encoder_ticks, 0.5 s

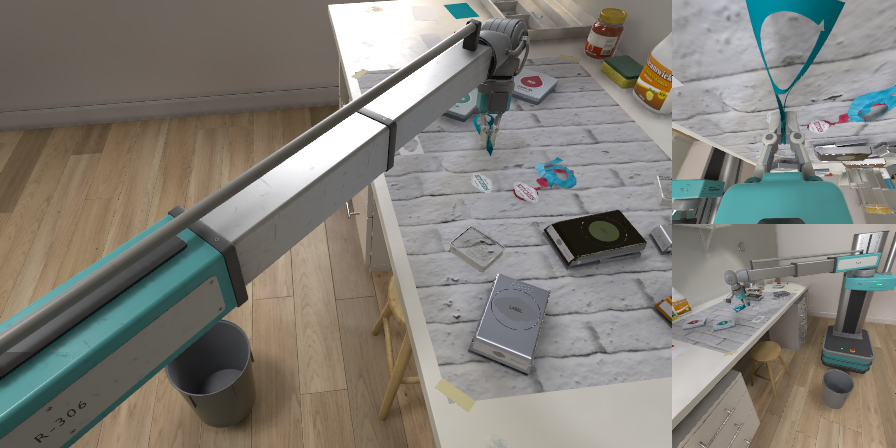R joints 49 268 268 -11 -104 -39, 662 -749 855, -31 6 -95, -18 -98 0, 2. Torso joints 540. Camera -92 -349 1447, 69 -8 -72, -13 -99 -2
2600,268,268,1918,861,1599,2,540

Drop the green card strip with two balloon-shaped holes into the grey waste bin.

2600,267,267,1918,861,1599,0,551
